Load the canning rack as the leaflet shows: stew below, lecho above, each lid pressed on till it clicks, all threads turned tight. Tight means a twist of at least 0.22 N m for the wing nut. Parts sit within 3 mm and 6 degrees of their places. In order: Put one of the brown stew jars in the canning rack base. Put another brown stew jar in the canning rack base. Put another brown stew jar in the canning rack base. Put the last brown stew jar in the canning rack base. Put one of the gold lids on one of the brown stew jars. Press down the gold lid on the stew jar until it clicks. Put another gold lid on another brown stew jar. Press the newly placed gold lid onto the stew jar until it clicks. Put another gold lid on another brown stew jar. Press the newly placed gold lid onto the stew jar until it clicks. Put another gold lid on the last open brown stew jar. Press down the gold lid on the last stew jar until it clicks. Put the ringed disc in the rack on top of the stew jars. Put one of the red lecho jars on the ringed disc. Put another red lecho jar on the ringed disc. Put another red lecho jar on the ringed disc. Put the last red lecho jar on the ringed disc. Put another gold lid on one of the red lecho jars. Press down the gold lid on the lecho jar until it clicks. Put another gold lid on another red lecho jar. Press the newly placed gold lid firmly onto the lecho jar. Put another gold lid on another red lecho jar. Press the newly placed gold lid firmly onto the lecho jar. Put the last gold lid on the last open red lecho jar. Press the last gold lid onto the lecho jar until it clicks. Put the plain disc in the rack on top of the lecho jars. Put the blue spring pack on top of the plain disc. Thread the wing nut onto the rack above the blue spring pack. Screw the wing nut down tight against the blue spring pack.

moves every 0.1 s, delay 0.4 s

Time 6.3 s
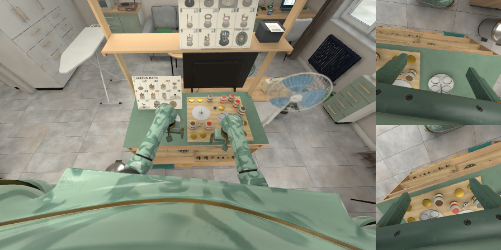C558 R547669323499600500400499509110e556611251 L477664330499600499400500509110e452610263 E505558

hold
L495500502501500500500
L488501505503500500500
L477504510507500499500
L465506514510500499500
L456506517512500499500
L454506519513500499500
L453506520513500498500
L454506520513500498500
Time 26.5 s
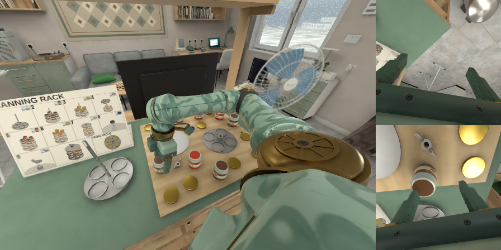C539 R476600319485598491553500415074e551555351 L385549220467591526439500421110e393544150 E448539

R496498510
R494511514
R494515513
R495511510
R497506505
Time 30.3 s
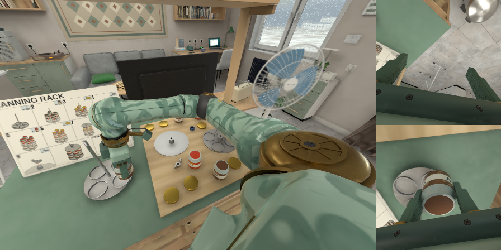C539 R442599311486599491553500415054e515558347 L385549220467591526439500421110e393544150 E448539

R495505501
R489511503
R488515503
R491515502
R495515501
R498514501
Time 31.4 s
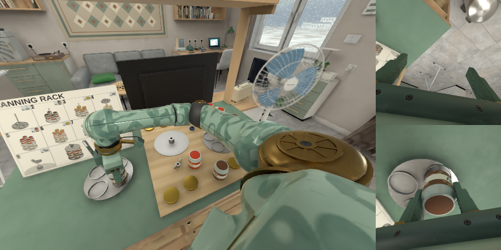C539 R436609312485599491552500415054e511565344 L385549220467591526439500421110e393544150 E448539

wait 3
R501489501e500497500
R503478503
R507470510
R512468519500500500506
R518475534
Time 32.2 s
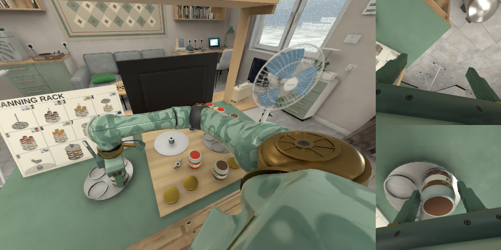C539 R436611312485599491552500415068e511565344 L385549220467591526439500421110e393544150 E448539

R523486545
R526494550
R526497551
R526499551
R526500551
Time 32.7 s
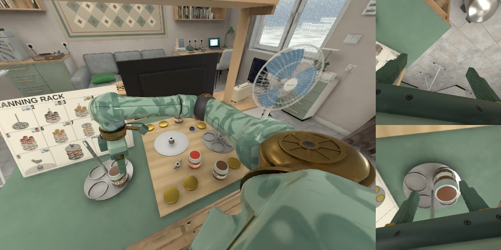C539 R442598323485598491553501415074e521557349 L385549220467591526438500421110e393544150 E448539

R526499550
R526500550
R526501549
R526501550501499499500
R527501550
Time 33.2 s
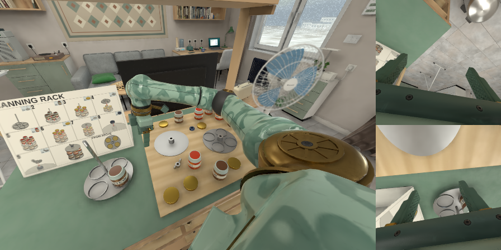C539 R456597351485598491553500415074e537556352 L385549220467591526438500421110e393544150 E448539

R527502550
R528503550
R528503550500501500500
R527503549
R525504547
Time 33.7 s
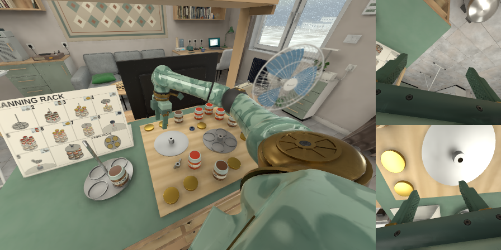C539 R470597378485598491554500416074e543555352 L385549220467591526438500421110e393544150 E448539

R519505538
R512504526
R506502513
hold
hold
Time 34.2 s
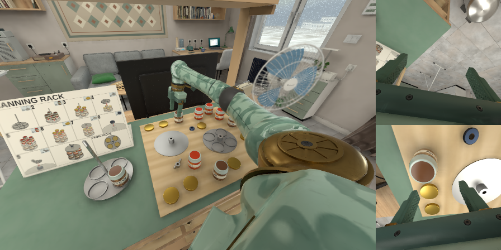C539 R484600404485598489553499415074e535553352 L385549220467591526439500421110e393544150 E448539

hold
hold
hold
hold
hold
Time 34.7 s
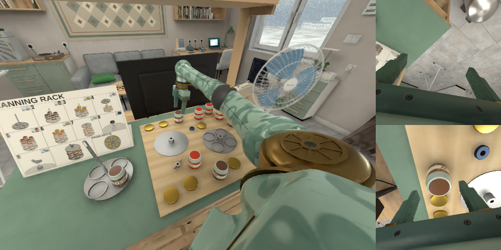C539 R486600409485598491553500415074e532552352 L385549220467591526439500421110e393544150 E448539

hold
R499506498
R498514497
R498521498
R498523498
R498521498
R499516499
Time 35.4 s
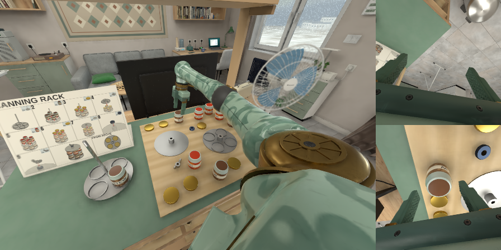C539 R486603408485598491553500415074e533554352 L385549220467591526439500421110e393544150 E448539

R500508499
hold
R500500500
R500499500500500500467
R500499500
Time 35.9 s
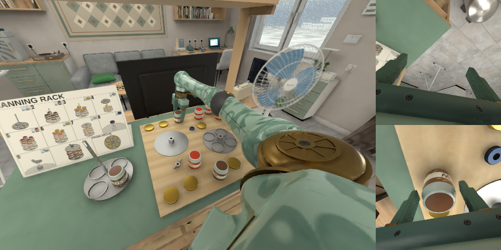C539 R485613407485598491553500415074e532558351 L385549220467591526439500421110e393544150 E448539

hold
hold
hold
hold
R500491499
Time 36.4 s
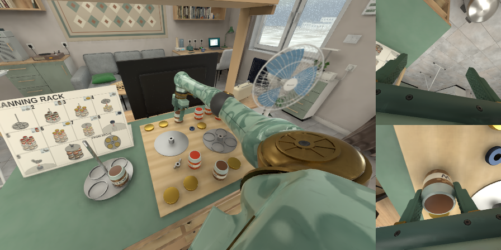C539 R485613407485598491553500415054e531558351 L385549220467591526439500421110e393544150 E448539

R498483497
R491479487500496500500
R482481474500493500500
R474487463500490500500
R469493456499488500500
R466496453499487500500
R466497454499487500500
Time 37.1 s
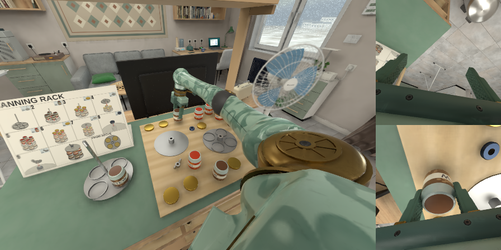C539 R482607404486599491556500417054e535557351 L385549220467591526439500421110e393544150 E448539

R466498454499487500500
R466498453499487501500
R466499453500487501500
R466499454500487500500
R466499454499487500500
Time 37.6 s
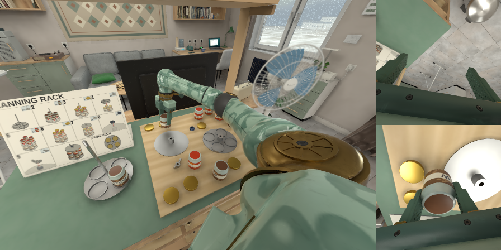C539 R464604378489599487574500433054e533560351 L385549220467591526439500421110e393544150 E448539

R467499454499488500500
R467499454500488500500
R467499454500488500500
R466500454500487501500
R468501457500487501500
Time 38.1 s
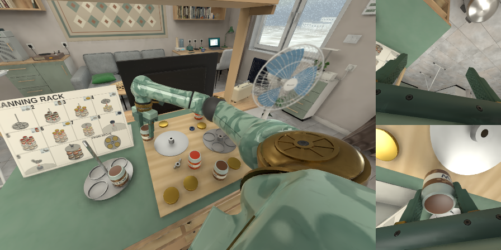C539 R447604356492599485587500450054e520562348 L385549220467591526439500421110e393544150 E448539

R476500467500489500500
R484500478500492500500
R492500489499496501500
hold
R501499500500500500500
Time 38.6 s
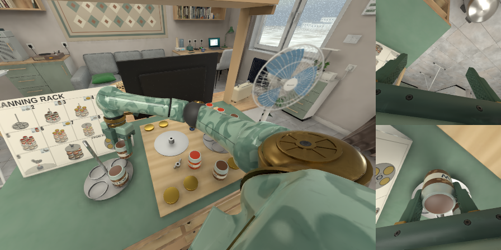C539 R430605333495599484596500472054e503563341 L385549220467591526439500421110e393544150 E448539

hold
R500500500
R500505500
R501511499
R501514499
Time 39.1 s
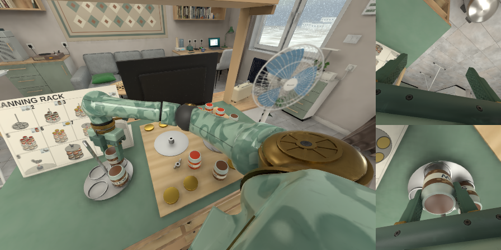C539 R427605329496598483597500477054e501563339 L385549220467591526439500421110e393544150 E448539

R501513499500500501514
R501508499
hold
hold
hold
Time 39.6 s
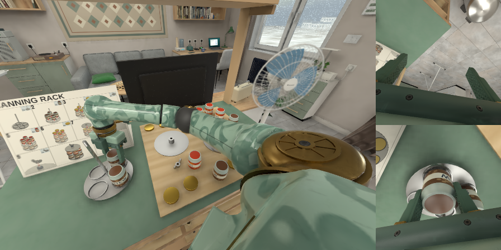C539 R427610328496598483597500477056e501567338 L385549220467591526439500421110e393544150 E448539

hold
R500489501
R502477502500499500500
R509463502499495500500
R518455502498490500507
R530454501496483500500
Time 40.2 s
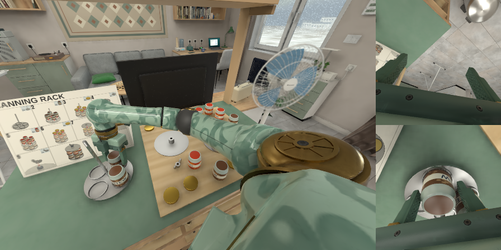C539 R427610328496598483597500477068e501566338 L385549220467591526439500421110e393544150 E448539

R540460499495477500500
R548469497494475499500
R554476496493476498500
R557487495493479498500
R558496494493483497500
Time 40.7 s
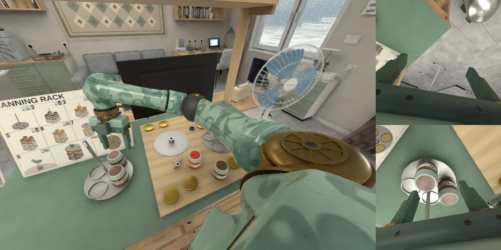C539 R439589329499598478600501500075e509555346 L385549220467591526438500421110e393544150 E448539

R558504493494486497500
R558509492494488497500
R557512492494488497500
R558514493494487496500
R558516494494484496500e545496496
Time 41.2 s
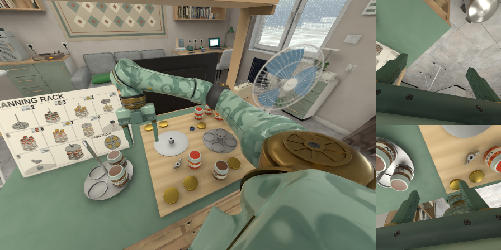C539 R468584327511595470594501535075e532551352 L385549220467591526438500421110e393544150 E448539

R558516495495482496500e543492494
R558517496495481495500
R557517496495481495500
R557516494496486496500
R554514493497493497500
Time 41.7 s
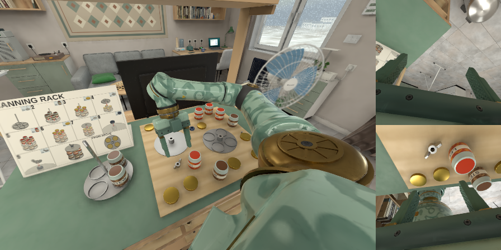C539 R498591324524591466582500558075e557551351 L385549220467591526438500421110e393544150 E448539

R544510493
R530506495
R515503498500500499500
hold
R501500500
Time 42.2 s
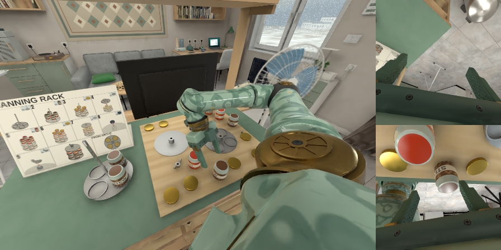C539 R526599321536587466569500573075e579545343 L385549220467591526438500421110e393544150 E448539

hold
hold
hold
R502508499
R503516497
R505522496
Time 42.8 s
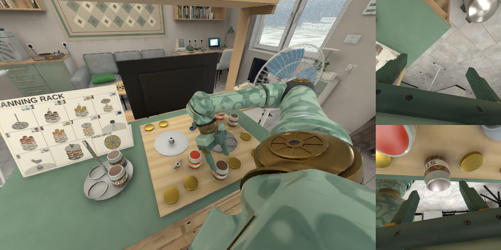C539 R530600320536587466569500573075e582543341 L385549220467591526439500421110e393544150 E448539

R505524495
R504521496
R503516497
R502509498
hold
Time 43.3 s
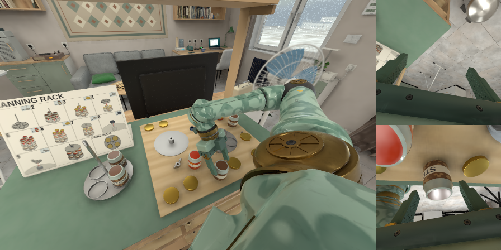C539 R532609319537587466569500573075e582545341 L385549220467591526439500421110e393544150 E448539

hold
R501499500500500500467
hold
hold
hold
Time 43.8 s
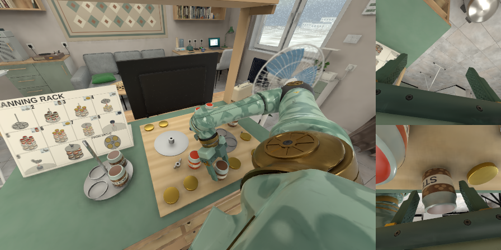C539 R532613318536587466569500573075e582545341 L385549220467591526439500421110e393544150 E448539

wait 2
R500492500
R498484499500499500500
R488481492500493500500
R475483485500487500500
R463487480500482500500
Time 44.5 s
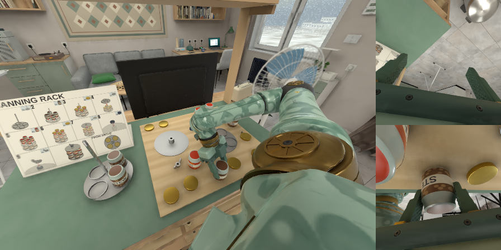C539 R533612318536587466569500573054e583545341 L385549220467591526439500421110e393544150 E448539

R457491477499478500500
R454494474499476500500e419517519
R454495473500477500500e414501512
R455494473500476500500e414489504
R456494472499475500500e416482495
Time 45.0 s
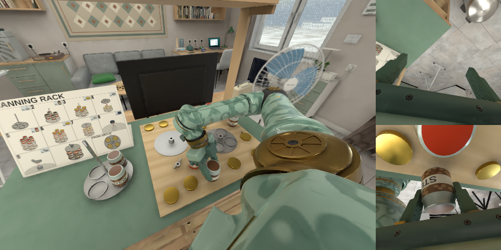C539 R518604310544587476547500588054e562556349 L385549220467591525439500421110e393544150 E448539

R459493471499476501500e423478486
R461493471499477501500e430481479
R457496477499481501500e441483476
R450498485499485501500
R446500493499490501500e460490474
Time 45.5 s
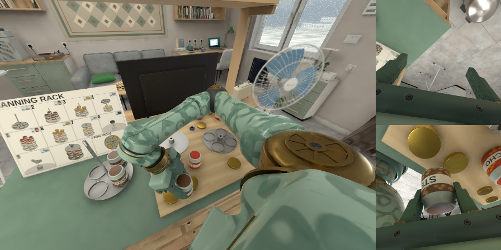C539 R494602295551586499503499600054e516550349 L385549220467591525439499421110e393544150 E448539

R445502497499494501500e465491474
R445503501500496501500
R444503503500497501500
R444504504499497501500e472499470
R445504506499496501500e474501468
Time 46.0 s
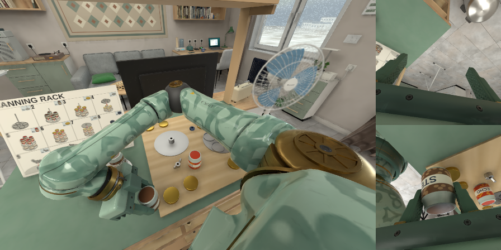C539 R468601288550586511478500598054e490543335 L385549220467591526439500421110e393544150 E448539

R445504509500494502500e474506464
R446505512500493502500e476511461
R453505520500489501500e481510463
R464505526500485501500e486510470
R476503528500485501500
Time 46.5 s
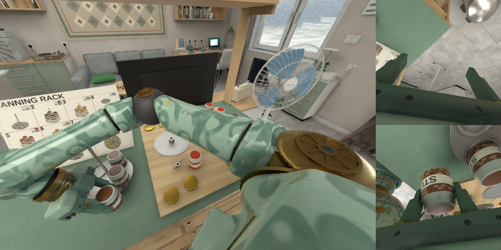C539 R438603290549586515471500596054e474543317 L385549220467591525439500421110e393544150 E448539

R487503525500487501500
R495502516500492501500
hold
hold
hold
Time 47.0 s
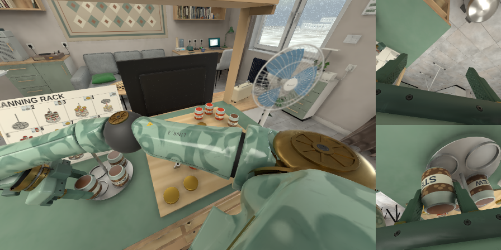C539 R421605302544586525449500586054e467548303 L385549220467591526439500421110e393544150 E448539

hold
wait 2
R500500501
hold
R501499500
hold
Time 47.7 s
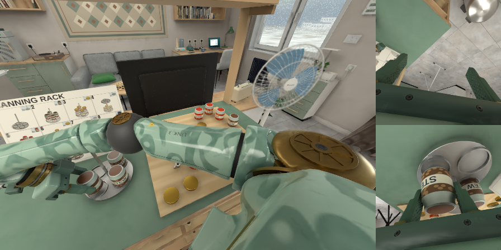C539 R421605303542587526447500585054e468549304 L385549220467591526439500421110e393544150 E448539

hold
R500505500
R501511500
R501514499
R501512499500500500514
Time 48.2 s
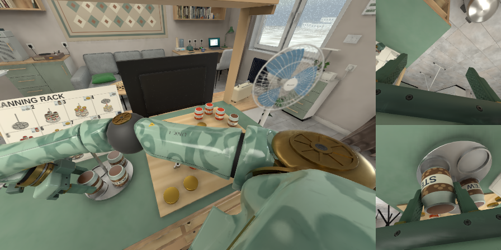C539 R421606304542587526447500585054e468549304 L385549220467591526439500421110e393544150 E448539

R501507499
hold
hold
hold
R500499500
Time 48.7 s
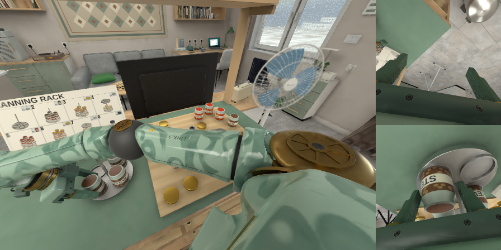C539 R421611303543586526447500585068e468554303 L385549220467591526439500421110e393544150 E448539

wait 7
R498489498
R497479497
R499471494
R504467490500501501500
R519472486499503502500e509467525
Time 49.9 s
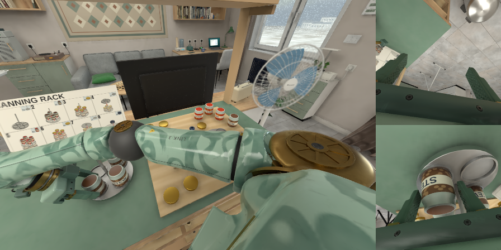C539 R420610303543587526447500585068e468553302 L385549220467591526439500421110e393544150 E448539

R536482482499505502506e518467537
R549491480498506501500e522475539
R553496479498506501500
R554499479498506501500
R554501481498507501500
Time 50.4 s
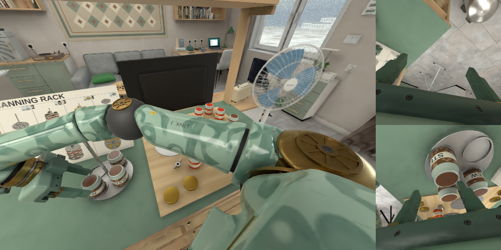C539 R427596297541588525450499587074e471538312 L385549220467591526438500421110e393544150 E448539

R554502488498509502500
R555502496498511502500
R554502508498513502500
R551502518498515502500
R546503527498516502500
